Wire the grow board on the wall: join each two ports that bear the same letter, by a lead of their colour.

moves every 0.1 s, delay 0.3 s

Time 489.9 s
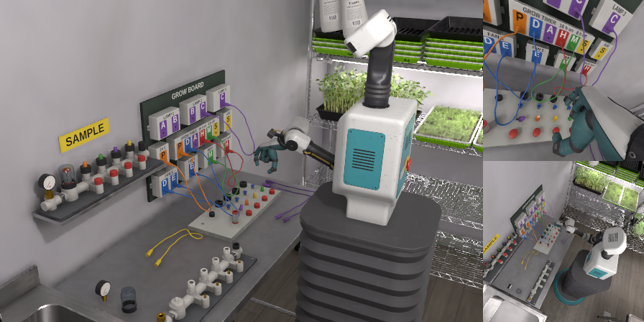C524 R523706690477597487439496579039t515509615i515584616m506543574r490540566l478539559e619691649

R515533504492499508500
R512522506495501506500
R508513504498501504500
R504505502
R501501500500500501500
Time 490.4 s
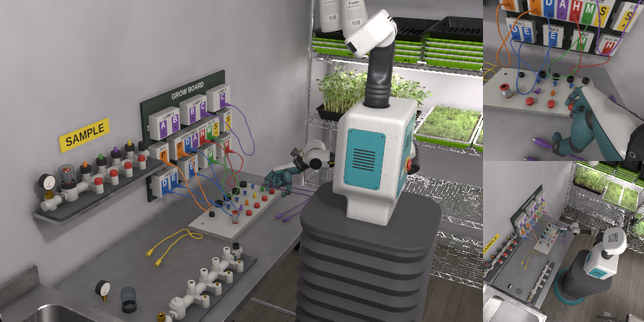C524 R534728685469588464427502568039t515509615i515584616m506543574r490540566l478539559e642676656

hold
hold
hold
hold
hold
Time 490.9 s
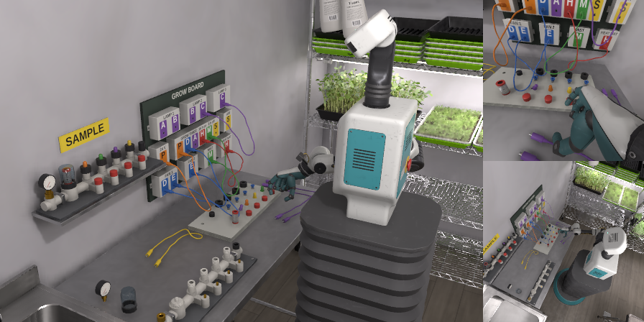C524 R536731686465586463427500569039t515509615i515584616m506543574r490540566l478539559e644675656

R498499500
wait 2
R499499499
hold
Ri500501501
Rt501496504i500505505
Rt501489508i499513508
Rt500483507i500514506
Rt497484503i501511503
Rt501490500i501508499
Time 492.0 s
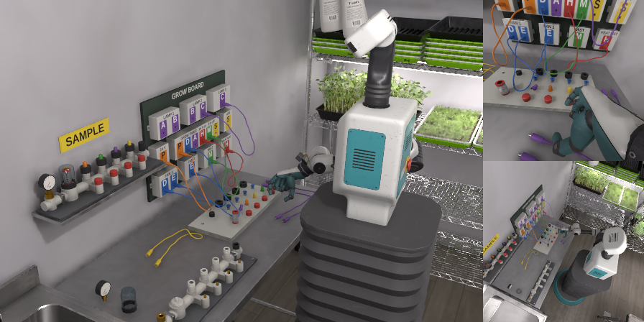C524 R536731686465586463427500569041t515508616i515586618m506543574r490540566l478539559e644675655

Rt500495499
Rt501498500
hold
hold
R495496499500499500500t500515501i500491500
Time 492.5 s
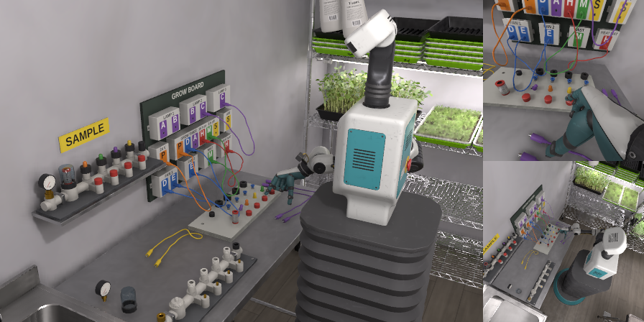C524 R536731686465586463427500569069t515489623i515602625m506543574r490540566l478539559e644675655

R490493499500497499500t500512501i500489500
R482487498500493499500t500514501i500489500
R474483498500490499500t500512500i500490500
R464483500500487500500t500513500i500488500
R457488501500485500500t500511500i500489500
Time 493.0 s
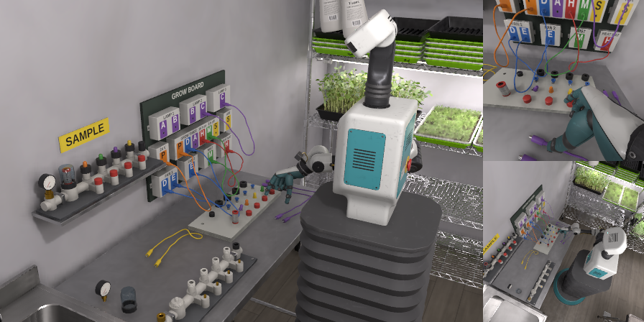C524 R535730686466586462426500567055t515499624i515593626m506543574r490540566l478539559e642676656

R453497497499486501500t500511500i500489500
R454505493497488501500t500510500i500488500
R459507488497490502500t500509500i500495500
R467504486497491502500t500507500i500494500
R478501488498494501500t501508498i501488497m500500499r500500499
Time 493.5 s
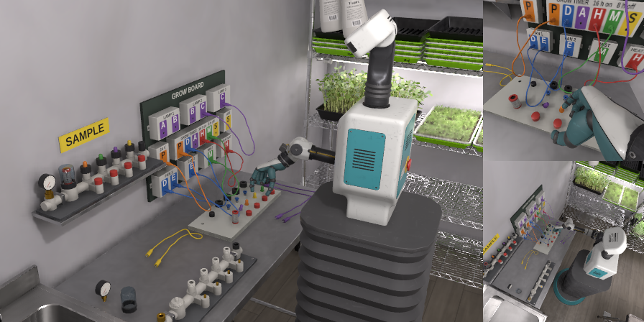C524 R517725685475586455413501549030t515515625i515577626m506543574r490540566l478539559e620687656

R487499492499496501500t500503500i500497500m501500500r500501500
Rt500513497i501488497m500500499r500500499l501500499
R499499498t499499501i499504501m500500501r500500501l501500500
hold
Rl500500501
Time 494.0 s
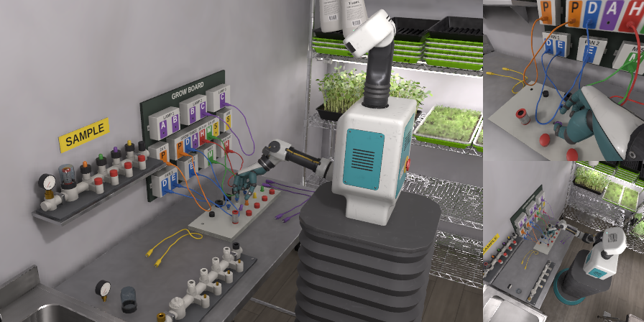C524 R501727680480583447407501536011t516528624i516563624m506543574r490540566l478539559e599692651

hold
hold
R501498499
R502498499
hold
hold
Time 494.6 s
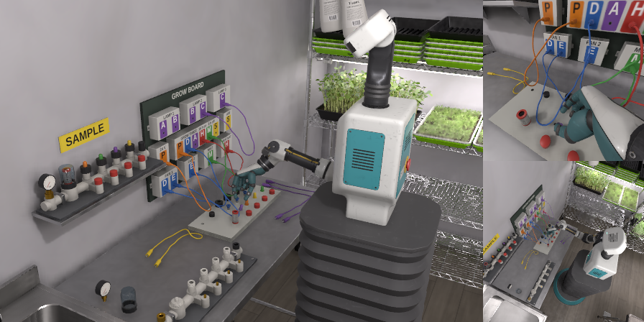C524 R501727679480583447407500536013t515527625i515567625m506543575r490540567l479539560e599692650

hold
R500503499
R500508499
R500515499
R500518499r500500499
R500517499
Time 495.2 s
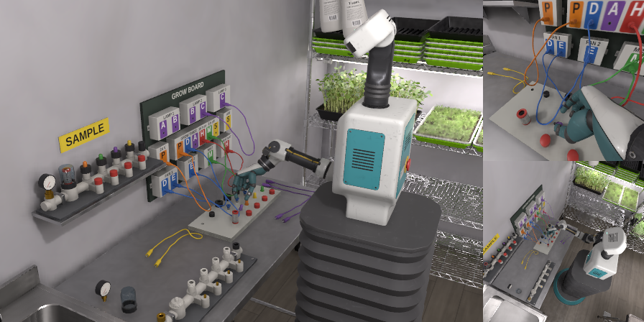C524 R501728680480583448407500536013t515527625i515567625m506543575r490540567l479539560e599692650

R500511498
R500505498
hold
hold
Rt500506500i500496500
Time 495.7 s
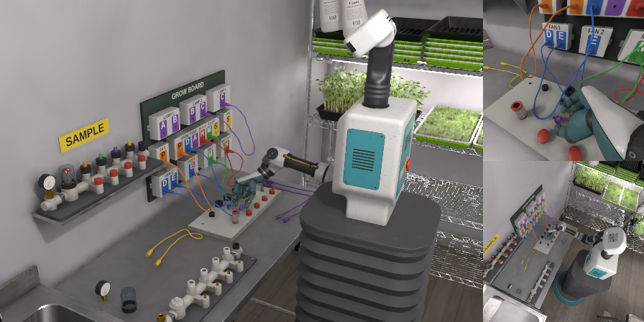C524 R501736680480583447407500536013t515527625i515567625m506543575r490540566l479539560e598693648

hold
Rt500506500i500495500
Rt500505500i500495500
Rt500505500i500495500
Rt500505500i500495500
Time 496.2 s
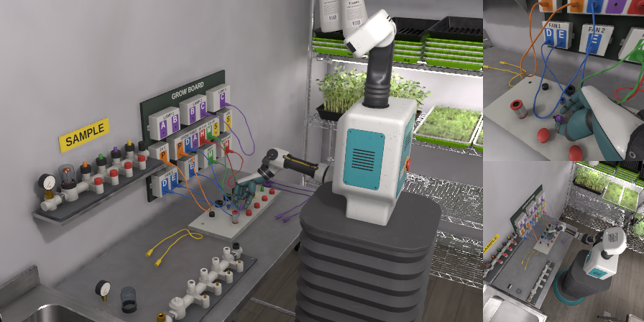C524 R501737679480583447407500536007t515532625i515563625m506543575r490540566l479539560e598693648

Rt500501500i500499500
Rt501505498i501495498m500500498r500500499l500500499
Rt501509497i502491497m500500497r500500497l501500497
Rt501509497m500500497
Rt500509497i501491497m500500497r500500497l501501497
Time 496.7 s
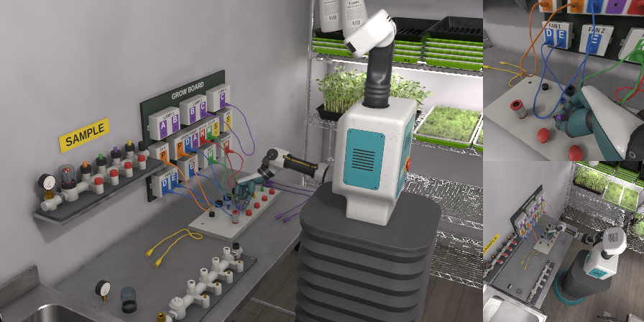C524 R501737679480583447407500536001t515535625i516560626m506543575r490540566l479539560e598693648

Rm500500497r500500497l501500497
Rm500500497l500500498
Rt501509497m500500497r500500497l500500498
hold
R500498499m500500497r500501497l500501498
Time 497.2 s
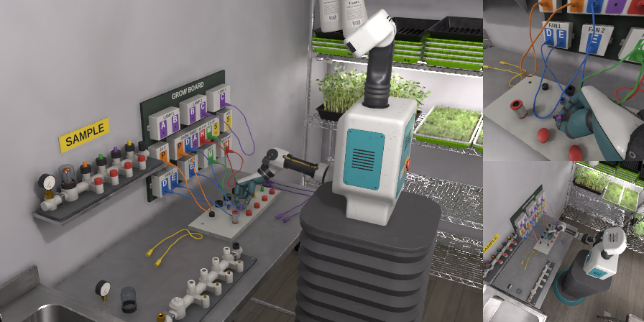C524 R501737679480583447407500536000t515536624i516558625m506544570r490540561l479540555e598693648

R500495499
R500492498502500499500m500500497r500501498l500501498
R497490495509500495500
R494489490517500490500m500501497r500501499l500501499
R491490487523500487500
R491494486525500486500
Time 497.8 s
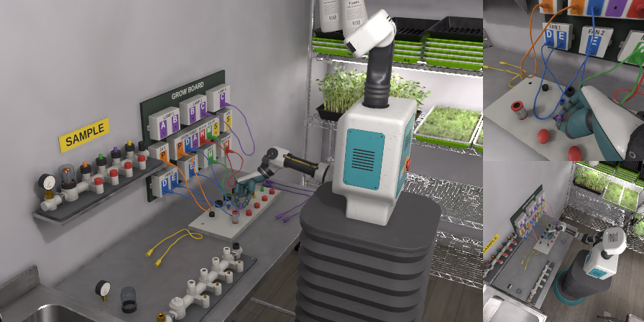C524 R501735679481584450407501536000t515536624i516558625m507544565r490541557l478541552e598693648

R493496489521500489500r499501499
R496497492514500492500
R499498496507500495500
R500499499503500498500
hold
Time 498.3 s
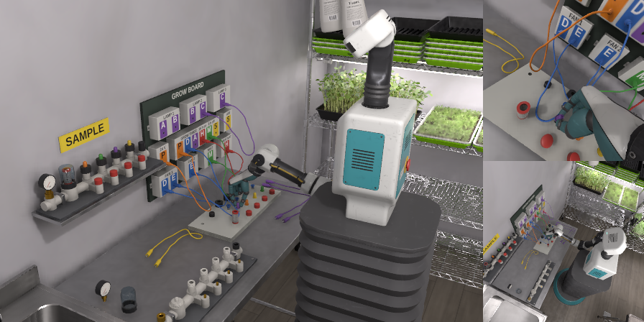C524 R498733675499599483407506538000t515536624i516558625m507545563r490542556l478542551e586699631

hold
hold
hold
R499498498
R499498498
